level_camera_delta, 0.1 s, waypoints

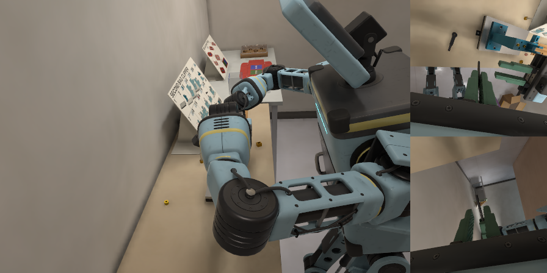R 38 565 820, -12 44 -89, 99 -1 -14, 20. L 26 534 744, 8 91 41, 13 -42 90, 5. Base. Camera 851, -6 52 86, 99 11 0

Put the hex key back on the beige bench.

R497504483498500501500 L500500501500500500496 B500500500
